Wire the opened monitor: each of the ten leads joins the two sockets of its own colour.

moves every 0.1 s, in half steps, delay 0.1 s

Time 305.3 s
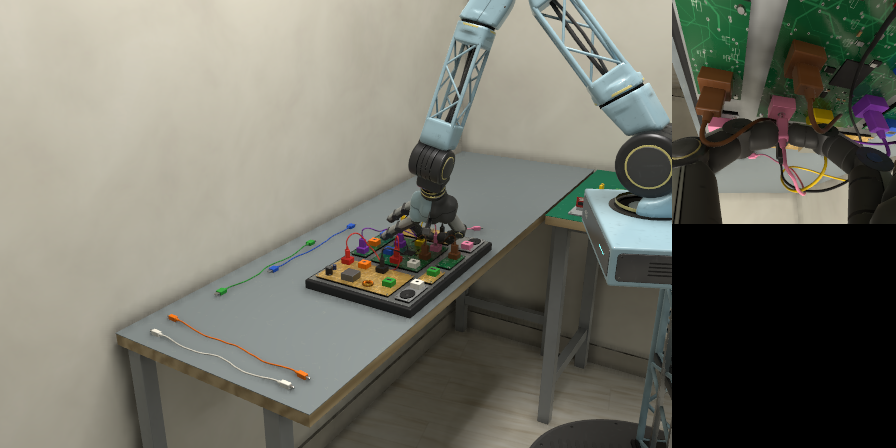C521 R564669659512587547407494535004t500484657i530626655m500511659r470626655e600502636

R499522504
R499518504
hold
hold
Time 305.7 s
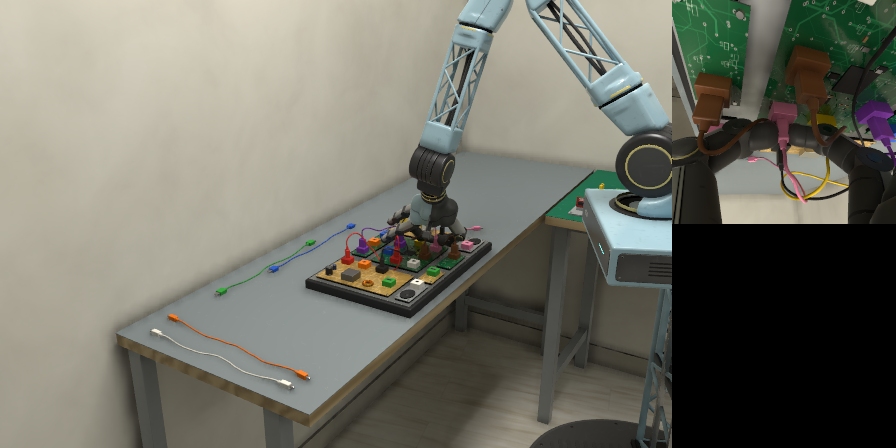C521 R564671660512587547406494535004t500484657i530626655m500512659r470626655e598503637

R499510504t500497501i500499501m500505501r500499502
R499504504t500493501m500511501
Rt500488501m500517501
Rt500484502i500499501m500519501
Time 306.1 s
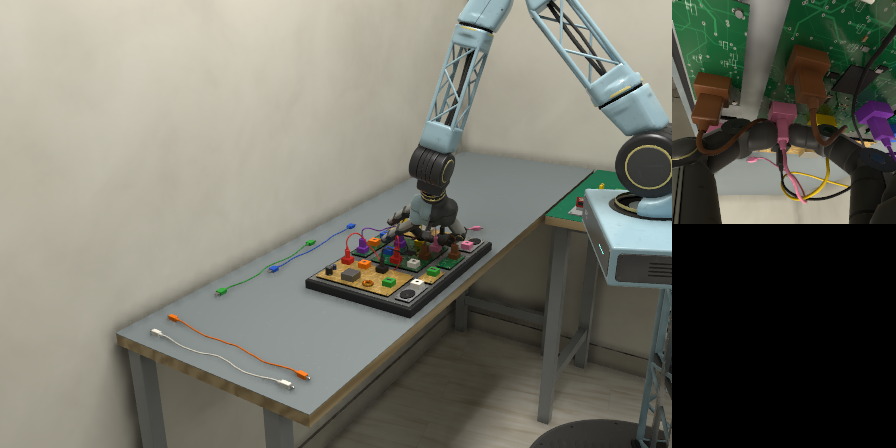C521 R564671660512587547407494535013t500481657i530625656m500517659r470626656e598503637

R500498500t500484501m500509500
R499494496t500487501m500501500
R497486491t500496500
R495476487496500501500t500503500
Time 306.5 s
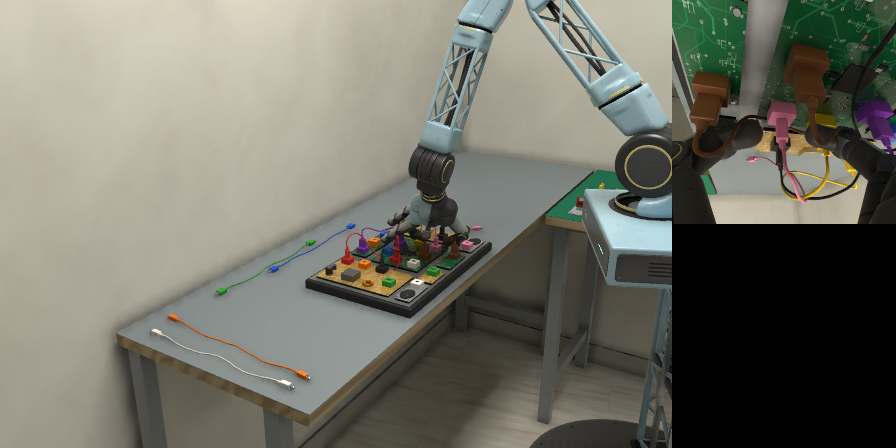C521 R563670660512587547407494535040t500465658i530625657m500529660r470625657e599502636

R492458484489500504500t500506500
R491446480481500507500
R490440478475502508500e584456503
R492442482473502507500e586462511
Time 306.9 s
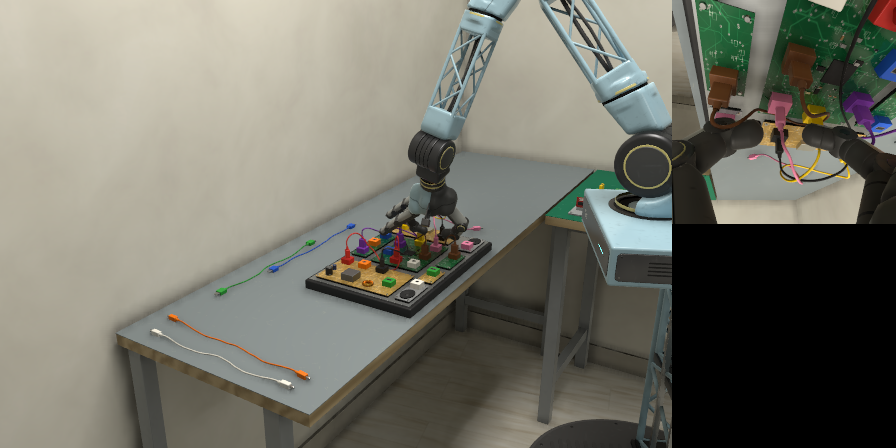C521 R562663656510591541407495535034t500469658i530625657m500527660r470625657e607497634

R494456489477502506500e567474511
R496472493482500504500e543484508
R498488494e522494507
hold
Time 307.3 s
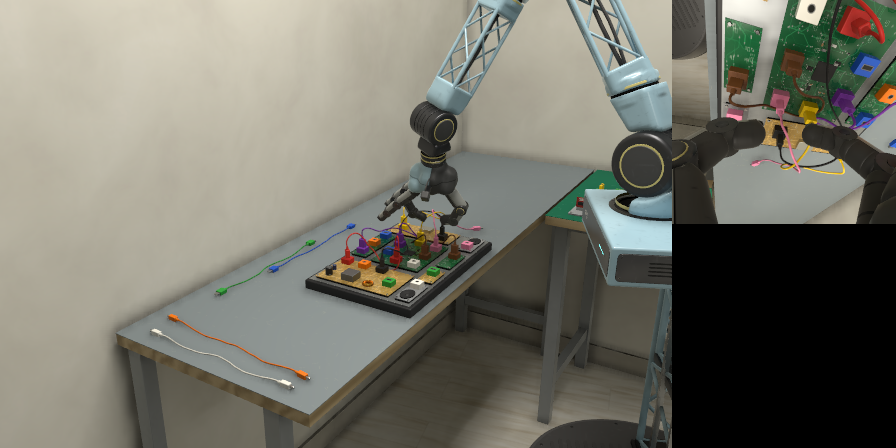C521 R560653653506597525407496537033t500471658i530625657m500527660r470625657e622490636

hold
R500500500
R500496500m500499500
R500484500t500503500m500495500
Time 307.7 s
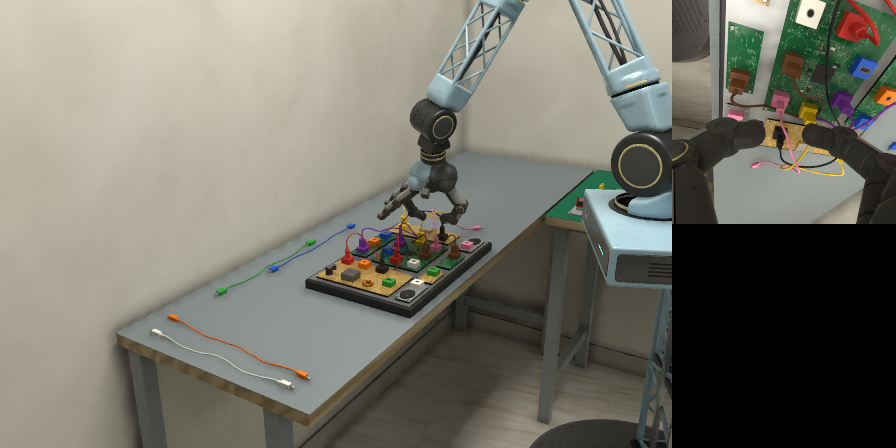C521 R561653652506597525407497537033t500471658i530625657m500527660r470625657e622490636

R500468500
R503440501t500504500
R501414502t500502499i500499501m500497499r500499501
R507402508498490501500t500509496i500494505m500486493r500496504
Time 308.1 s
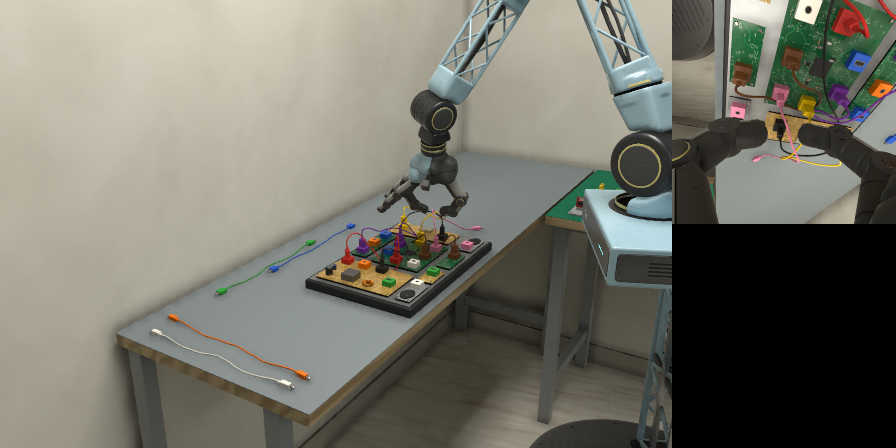C521 R561646653506597525407497537026t500473658i530625657m500523660r470625657e627487633

R512408517498478501500t500501500i500501500m500500501r500499500
R521434529496466499500t500503499i500499501m500495499r500499500
R525462536496458499500t500498502i500503497m500507504r500503497e555484475
R527480541496454499500r500503497
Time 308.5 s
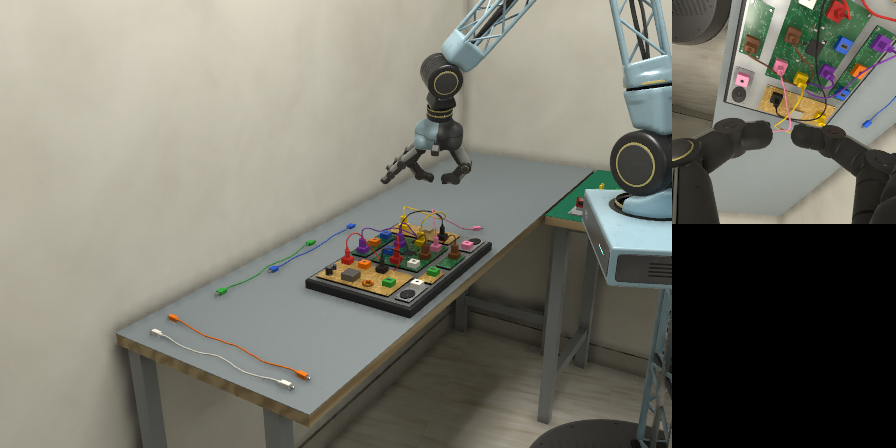C521 R563627656502597524403496523017t500477657i530623658m500518658r470620661e643480621

R530490543496452499500r500503497
R529496541495450498500r500503497
R530502543495450498500m500501500r500503497
R530504545495450498500r500503497
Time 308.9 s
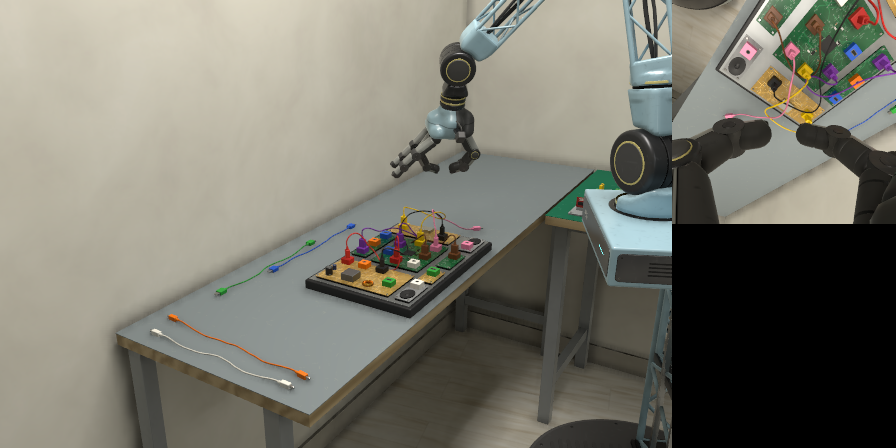C521 R569625665494598519401497483022t500476658i530624657m500522660r470618663e652478620

R531504542495448498500
R531506542497448497500r500503497e529506536
R533510548496446495500r500505496e533510552
R537516553496440495500
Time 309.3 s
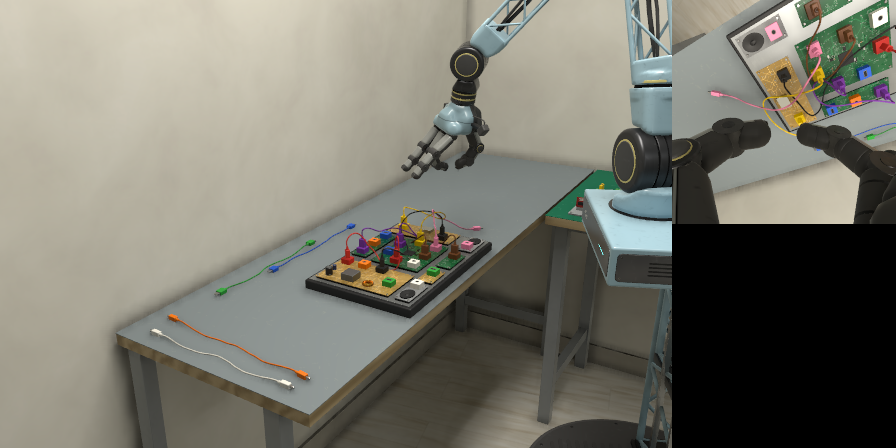C521 R575626674490599512415498448023t500476658i530624657m500522660r470616665e658479627

R538522555496434495500r500505496
R542530560496428493500r500505496
R546542565497424491500r500504496
R546560565499424492500
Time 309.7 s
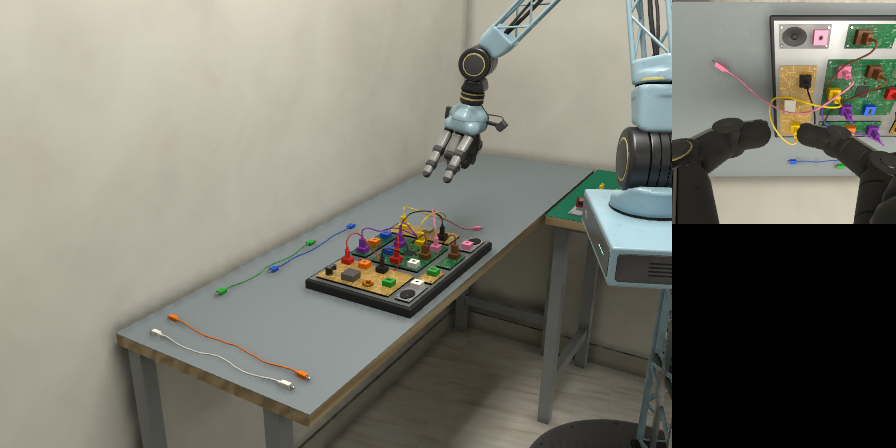C521 R584631686490599503451498413023t500475658i530624657m500522660r470621660e667486646

R544572561499426492500r500504496
R541588558501430491500r500503497e516564602
R539602558501432491500e500566597
R535612553504436492500e495572595
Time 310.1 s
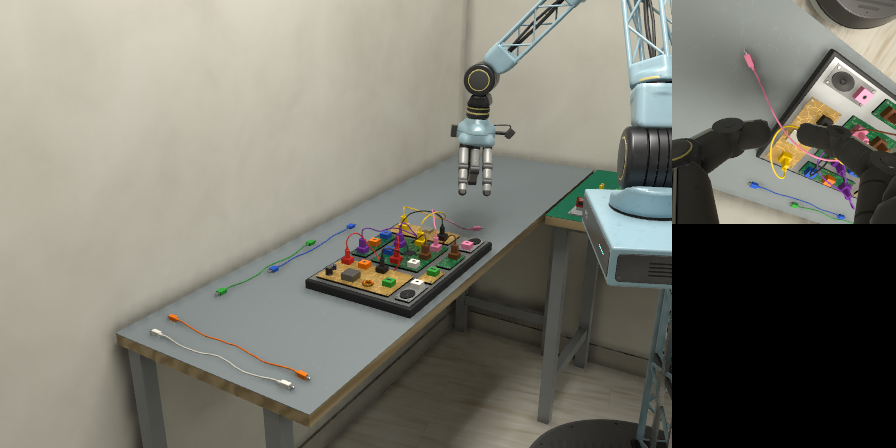C521 R592645698494600499496498400023t500475658i530624657m500522660r470621661e673496664

R534616550504442494500r500503497
R530606538504454494500
R521588529505466496500r500503497
R512562517504478499500r500503497
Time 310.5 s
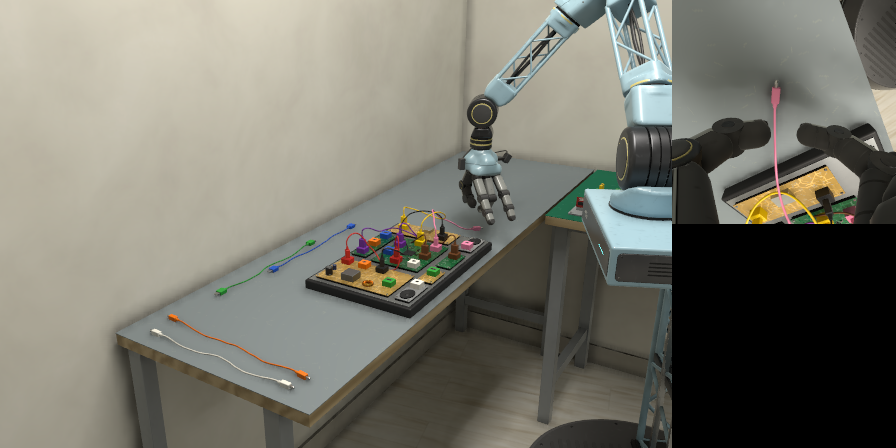C521 R600671709499600498541499409023t500475658i530624657m500522660r470619662e672515686

R507538508504488499500r500503497
R501516502r500503497
R499504498r500503497
R500500500r500504496
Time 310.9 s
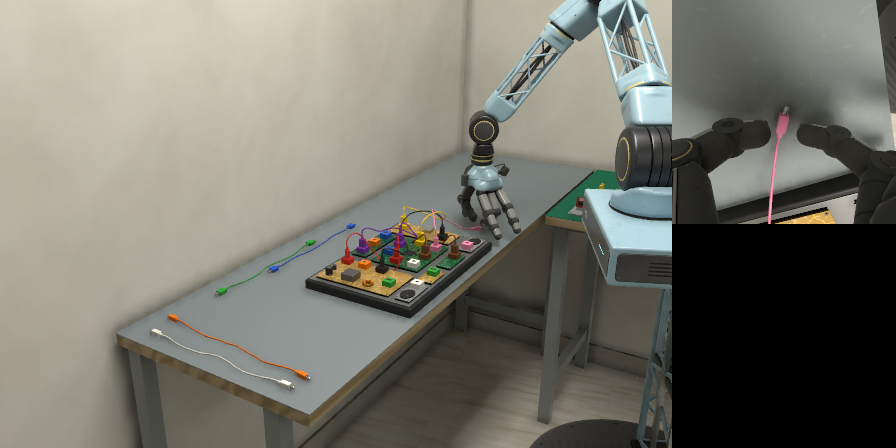C521 R601678711500600500548500412023t500475658i530624657m500522660r470616664e670518689

hold
Rr500506495
R497504499
R497510497
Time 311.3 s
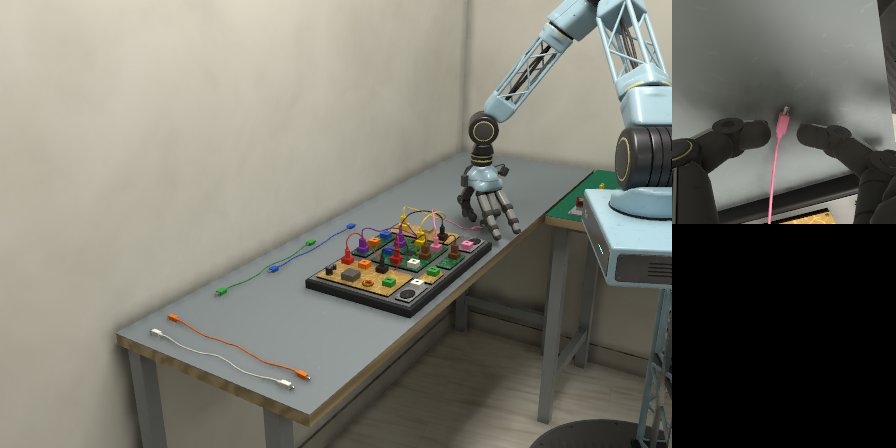C521 R601678711500600500548500412023t500475658i530624657m500522660r470616664e669518689

R495516498r500505496
R492520496r500505496
R493520498r500505496
R496516499r500505496
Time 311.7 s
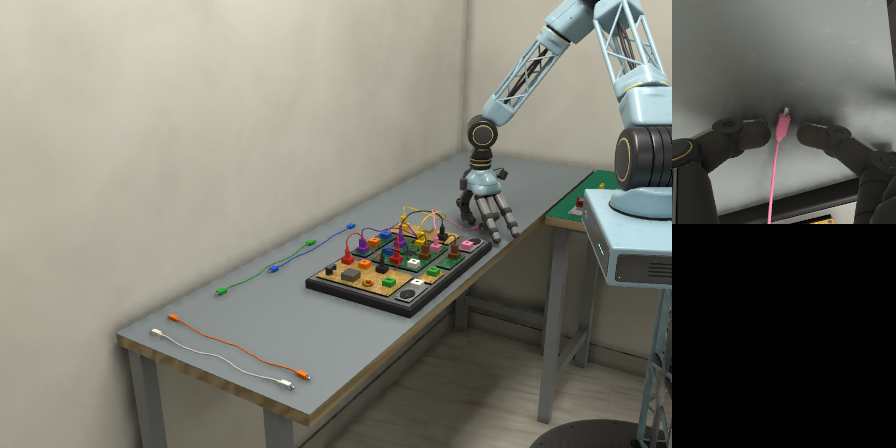C521 R600681710500600500548500412023t500475658i530624657m500522660r470620661e667520690

R500510500
R502506499
R500504500
Rr500502498
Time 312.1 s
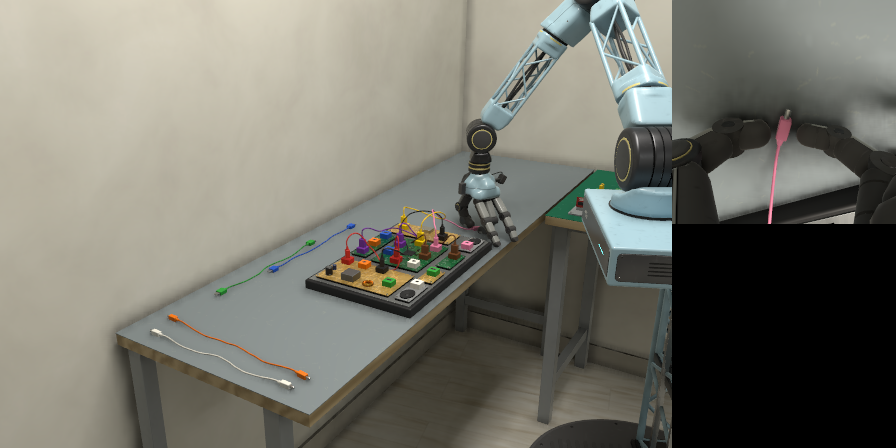C521 R599684710500600500548500412023t500476658i530624657m500522660r470623659e666521691

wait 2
Rt500502500m500498501
R502502499t500505500m500496500
R502500499
Rt500504500m500495500
Rt500503500m500496500
R502502499t500503500m500496500
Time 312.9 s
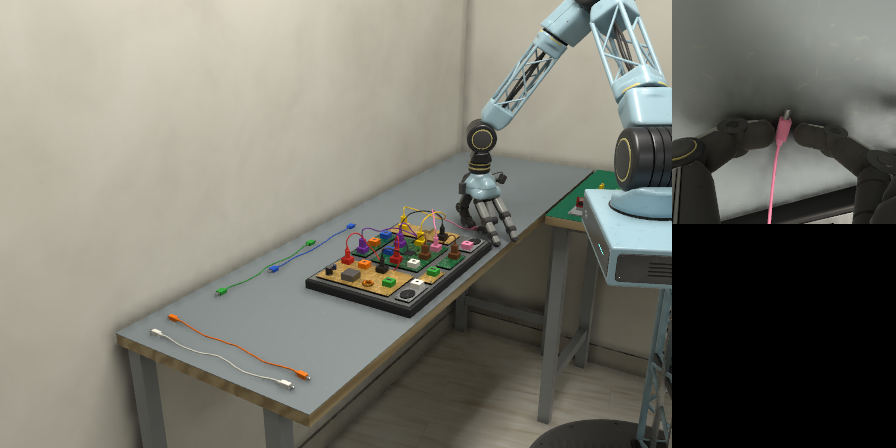C521 R600684710500600500548500412015t500480658i530624657m500518660r470623659e666521691

Rt500503500m500496500
Rt500504500m500496500
R500500500t500504500m500496501
Rt500500499i500500501m500499499r500502498
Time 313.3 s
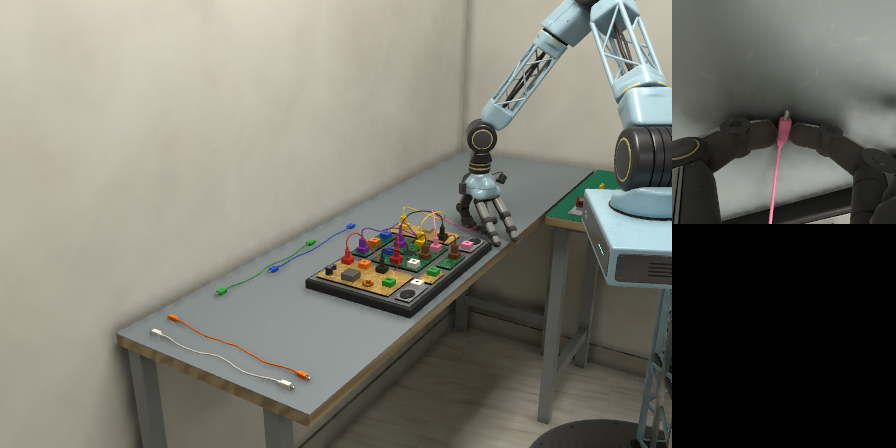C521 R600683710500600500548500412009t500482658i530624657m500515660r470623659e666521691

R500502500t500501498i500497503m500496497r500499500
Rt500501498i500493506m500495497r500494505
Ri500493506r500492507
Rt500503499i500492506m500495498r500490508
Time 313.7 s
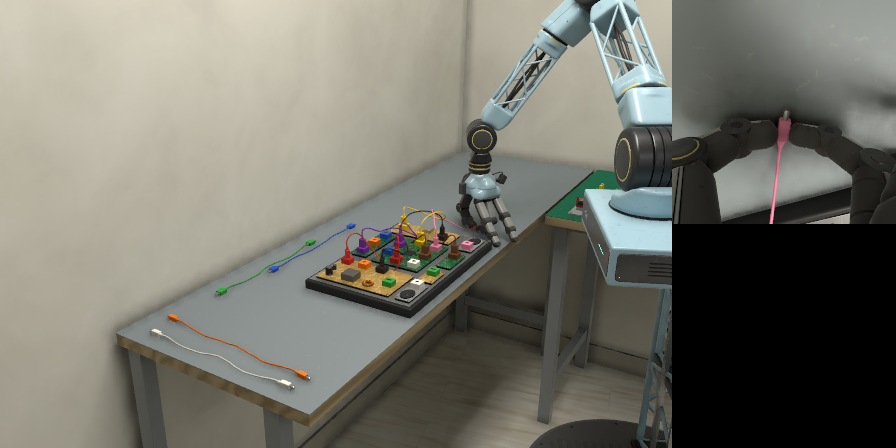C521 R600684710500600500548500412008t500482657i530622659m500514659r470621660e666521691

R501502502500502500500i500492506r500490508
Ri500492506
Ri500492505r500490507
Rt500503499i500492505
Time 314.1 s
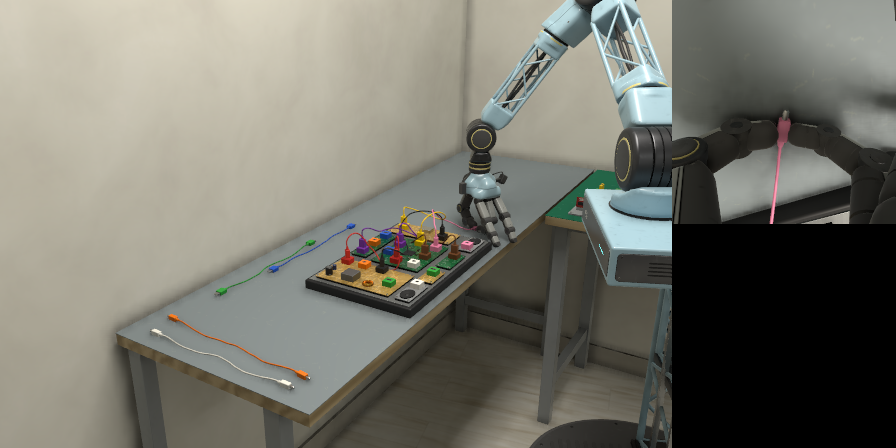C521 R600683710501600498547498412007t500483657i530615665m500513659r470617664e667522692

Ri500504497r500504497
Ri500504497r500503498
Ri500504497r500504497
Ri500504497r500504496
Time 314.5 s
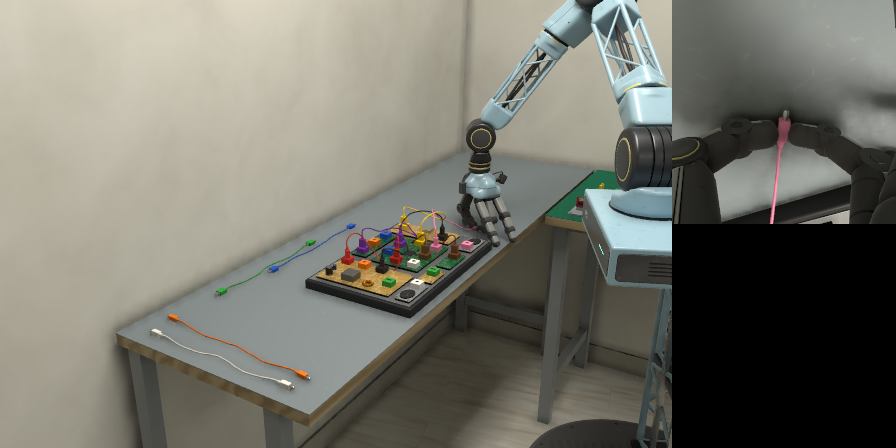C521 R600684710501600498547498412006t500483657i530617663m500513659r470619662e667522692

R498500501i500504497m500495498r500504496
Ri500504497
hold
hold
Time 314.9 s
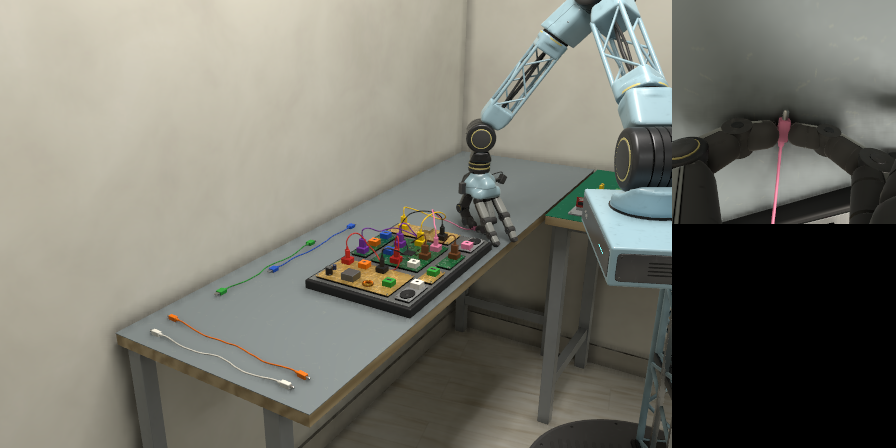C521 R600684710500600499548499412007t500483657i530623659m500513659r470620662e666522692

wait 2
R500494500i500503497r500506494
R501486496r500509492
R504470482503504501500
R507456466500508500500r500504496
R514450436500516500500r500499501
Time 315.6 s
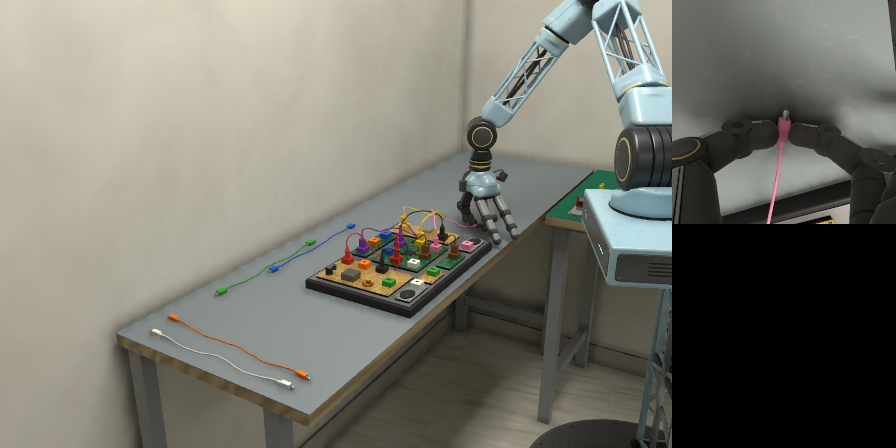C521 R600681709500600500547500412007t500483657i530625656m500513659r470625657e667519689

R519454409500524500500
R521464389502528499500
R522480385500530500500e467440429
R517498403498524501500e466462450
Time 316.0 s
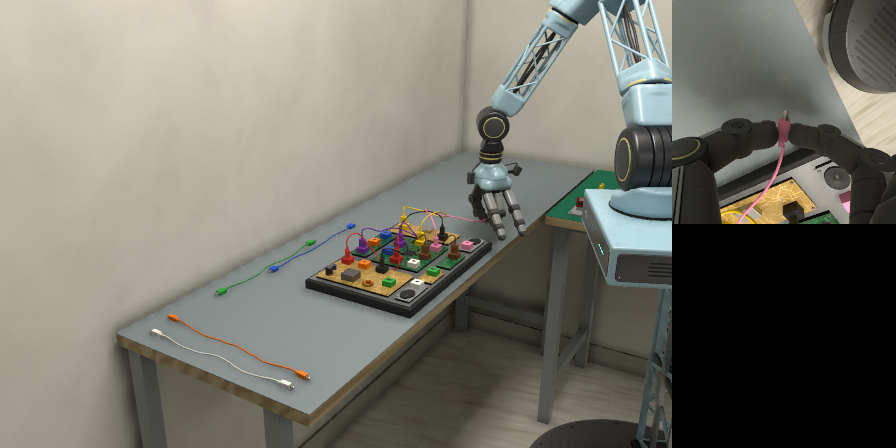C521 R605670688500600501529501404007t500483657i530625656m500513659r470623658e662501671

R511510428498518501500e467480471
R505514458e472496493
R500514481499504498500e482504504
Re492506509
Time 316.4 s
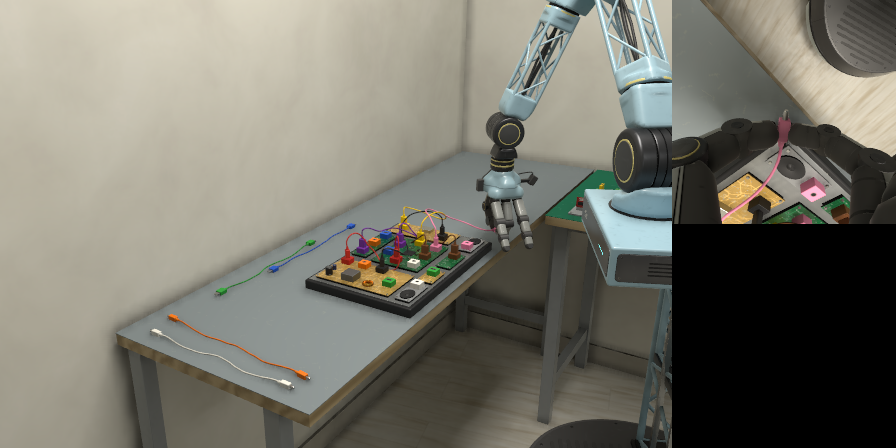C521 R607672676500600501518501402007t500483657i530625656m500513659r470623658e657498666

R500504500
hold
hold
R498504501
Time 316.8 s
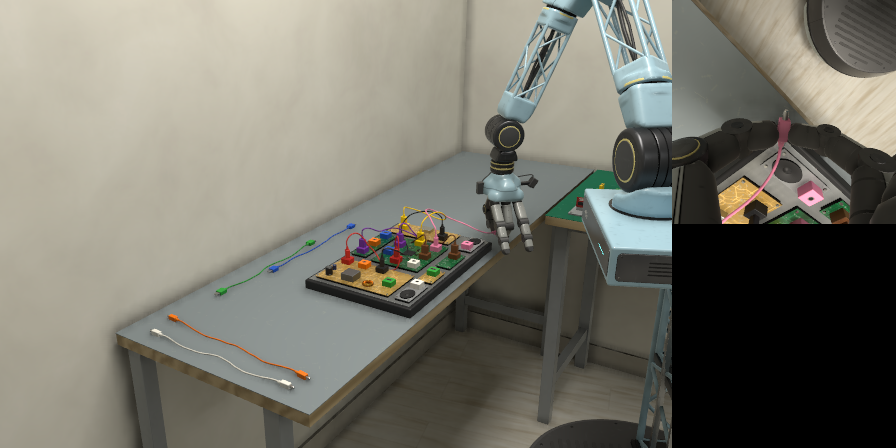C521 R607673675500600501518501402007t500483657i530625656m500513659r470623658e656499668

R498508501
R496512499499500498500
R495516498498500494500
R495520498497502486500
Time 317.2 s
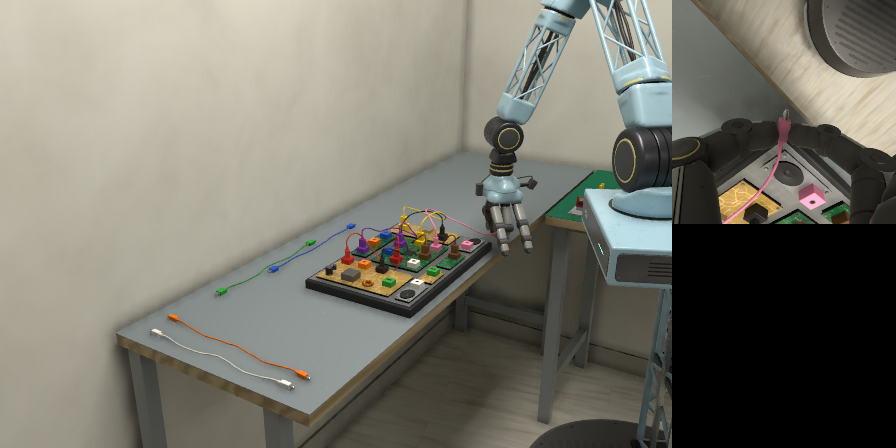C521 R606674675501600501518501402007t500483657i530625656m500513659r470623658e654500669

R497520499499502477500
R496518499499502466500
R496516499499502460500
R496514499499502460500
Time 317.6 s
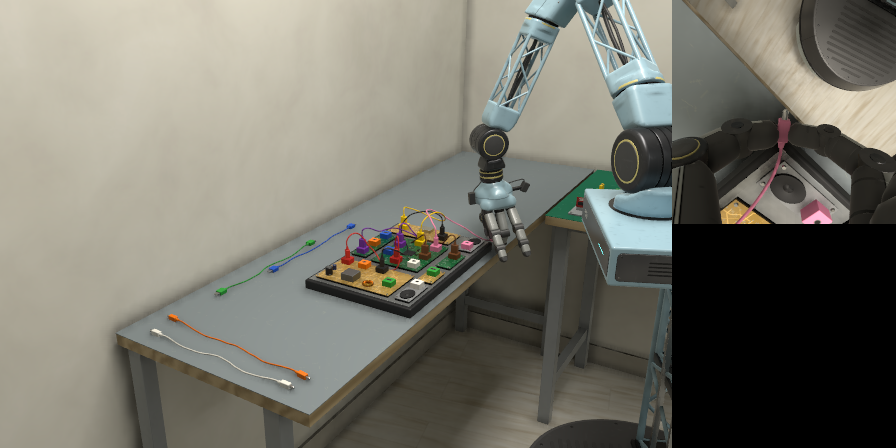C521 R606679675520598499516496401007t500483657i530625656m500513659r470623658e641508676

R497512499498502465500
R499508498499502473500
R499506498500500483500
R499502498501500491500
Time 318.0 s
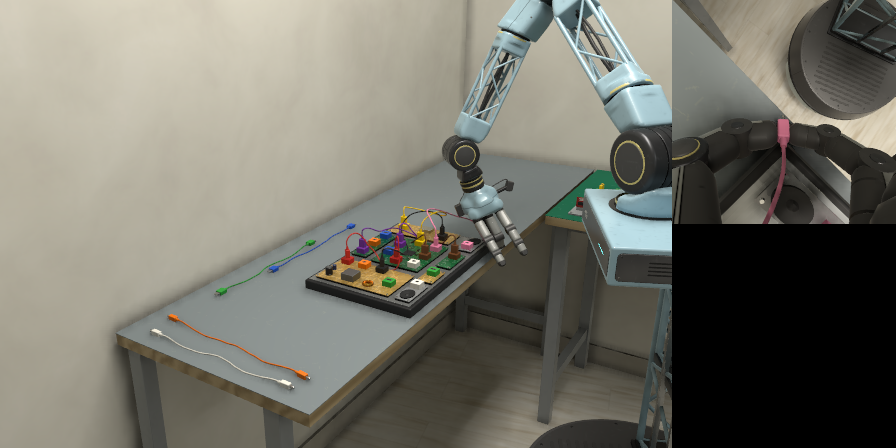C521 R606681675541591498513492401006t500483657i530625656m500513659r470623658e631515679

hold
hold
Rt500503499i500498502r500501499
R500498500t500512494i500494505m500482489r500498502
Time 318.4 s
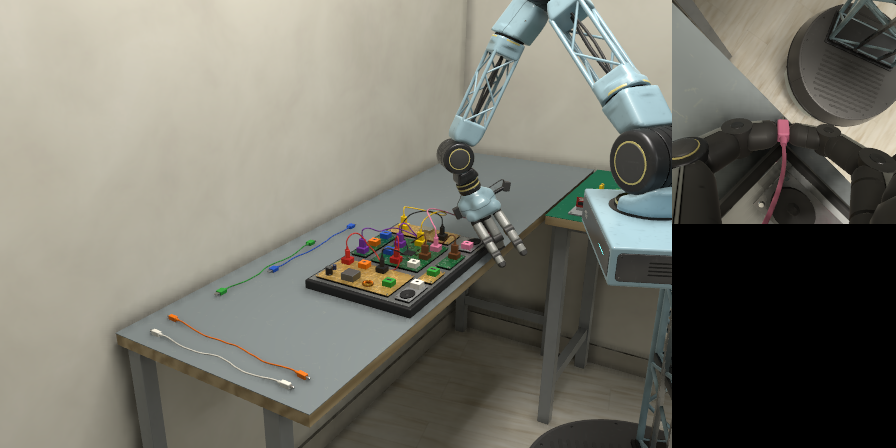C521 R606681674543590498513492401007t500483657i530625656m500513659r470623658e630516679

R505494502501500502500t500520488i500493506m500471479r500494505
R513488502500498506500t500522486i500493506m500467475r500491507
R525478504500498519500i500492506r500491507
R534472505501498534500i500492506r500493505
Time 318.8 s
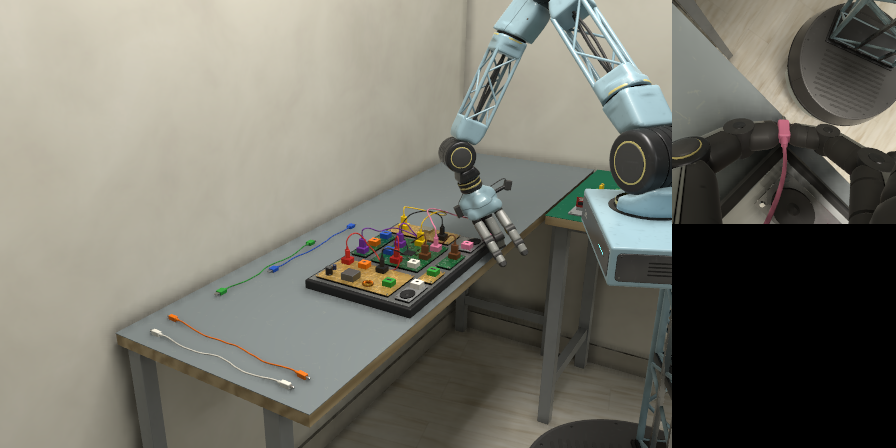C521 R608679675540592499515492401004t500485657i530618662m500513659r470614666e635511677

R536470507502498544500i500492506r500497502e596426440
R535472505502498548500i500492505e585426428
R527476504502498542500i500492505r500501499e570446440
R518482502502500529500i500492505
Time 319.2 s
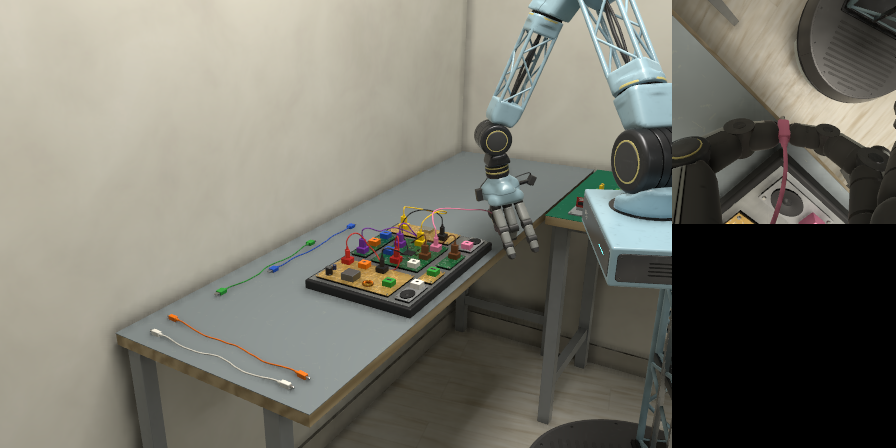C521 R614673676511599500517498401004t500485657i530608669m500512659r470606672e653497664

R510492503500500517500t500521485i500492505
Ri500492504
hold
hold
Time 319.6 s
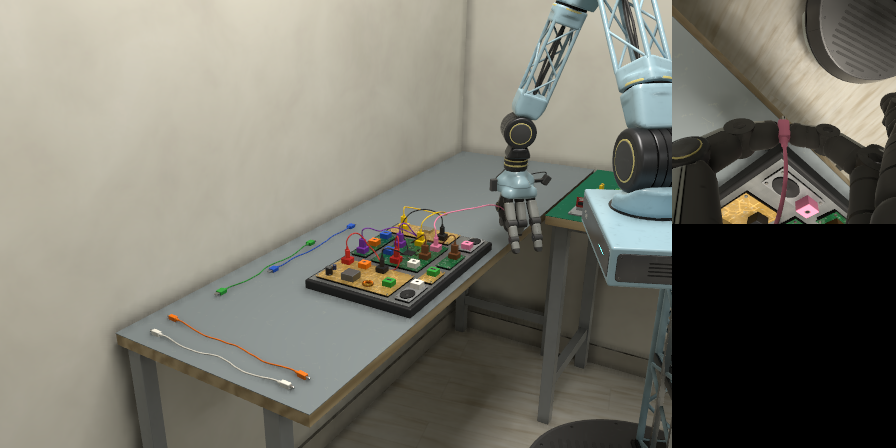C521 R616672676500600500517500402004t500485657i530600674m500512659r470603673e658495663

Ri500514492r500509494
Ri500521487
Ri500521486
Ri500518486r500508494
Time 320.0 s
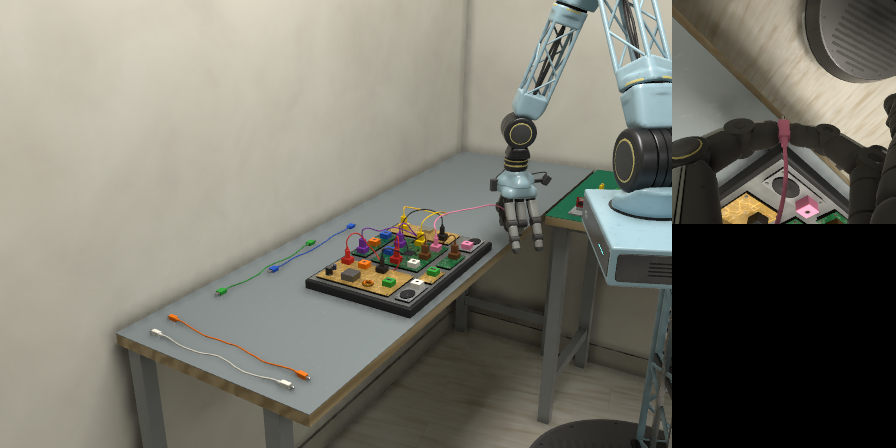C521 R616672676500600500517500402004t500485657i530612667m500513659r470608670e658496663

Rr500508494
Rr500508494
Rr500508494
Rr500508494
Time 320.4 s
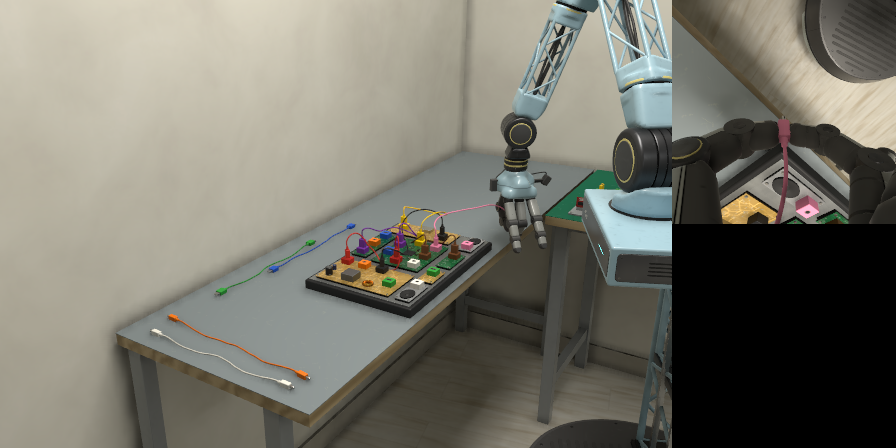C521 R616672676500600500517500402004t500485657i530625656m500513659r470612668e658496663

hold
hold
R490488495
R479476488499500504500
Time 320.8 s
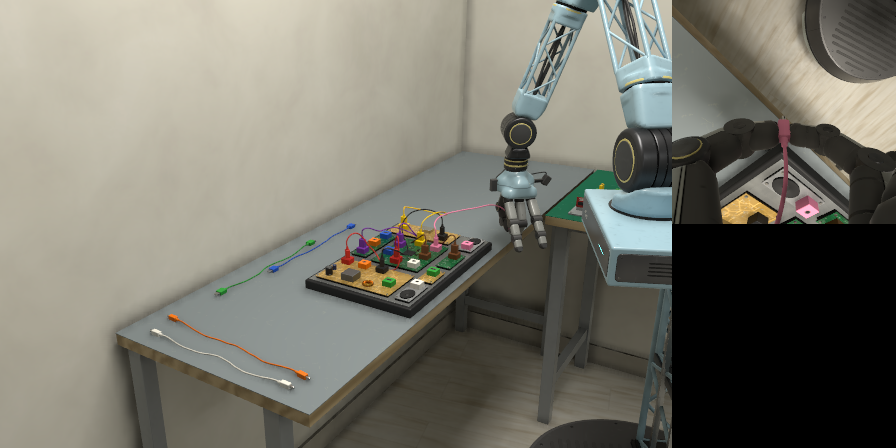C521 R616672676500600500517500402004t500485657i530626656m500513659r470619662e658496663

R461454480497500510500
R446436472494502513500
R429426467493502517500
R419422462492500520500
